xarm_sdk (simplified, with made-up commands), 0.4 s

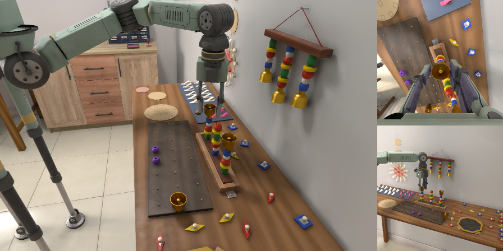R 755 -160 143, 1 0 -100, 95 -31 0, 42. Base. Camera 564 -737 468, 18 82 -54, 98 -21 1
arm.set_servo_cartesian([755.2, -159.7, 142.9, 179.8, -0.4, 71.9])
arm.set_gripper_position(296)
base.move(0.0, 0.0, 0.0)

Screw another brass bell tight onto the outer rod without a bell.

arm.set_servo_cartesian([756.2, -160.4, 141.9, 179.7, -0.4, 109.4])
arm.set_gripper_position(168)
base.move(-0.1, -0.2, 0.0)
